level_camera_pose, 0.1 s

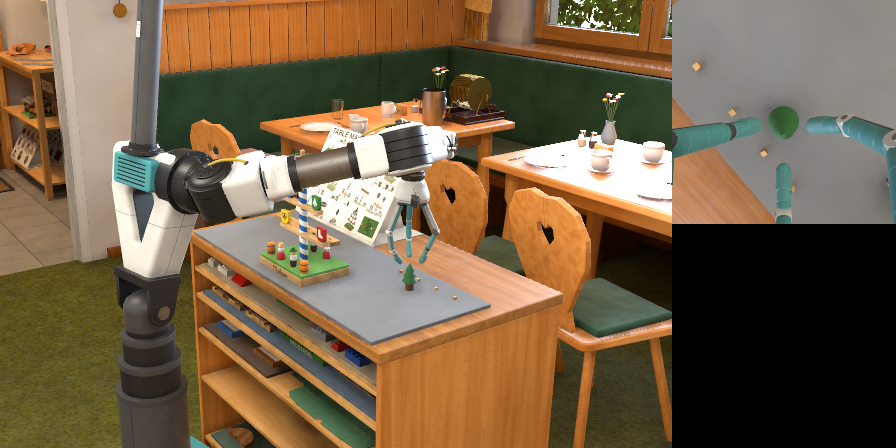R 182 770 2006, 0 100 0, -87 0 49, 46, tips 0 -30 200, 25 15 200, -26 14 200. Base. Camera 1628, 0 32 95, 100 0 0
R545693752500600500413500549046t500500500i500500500m500500500 B500500500

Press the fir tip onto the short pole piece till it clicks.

R545699752500600500413500549046t500500501i501501500
